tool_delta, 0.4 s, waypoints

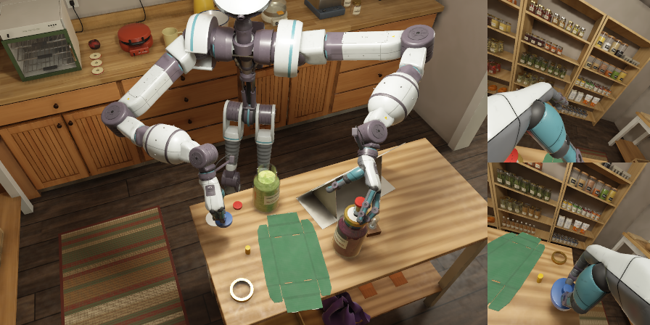R -107 1247 850, 17 99 0, 1 0 -100, 6, tips 21 39 153, 24 76 155, 9 55 79. L 308 1021 738, -68 58 -45, -55 -1 83, 119, tips 21 14 152, 30 -130 154, 6 -130 154. Base. Camera 1417, -1 74 67, 100 2 0

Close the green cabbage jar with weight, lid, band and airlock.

R557458423503500488494t501512497i502489497m500500500 L500500500t500500500i500500500m500500500 B500500500
